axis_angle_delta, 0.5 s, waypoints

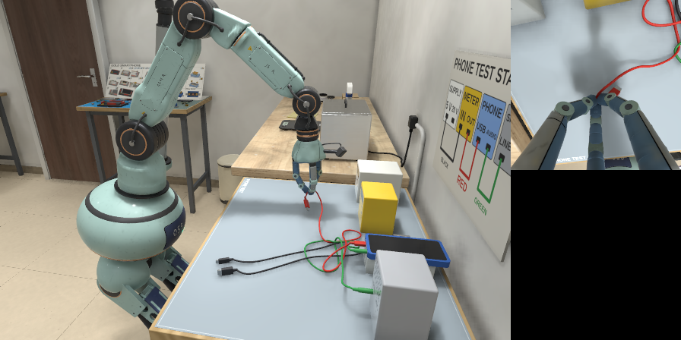R 459 22 68, 7 -1 -100, -63 -78 -4, 0, tips 0 -5 148, 8 5 148, -7 4 148. Base. Camera 510 -870 489, -21 90 -38, 97 22 -2

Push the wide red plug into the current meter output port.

position: -2.9 0.7 -1.7; rotation: -0.69 0.72 0.04 31.9; thumb: 0.0 1.0 -0.5; index: -1.2 -0.6 -0.7; middle: 1.2 -0.6 -0.7
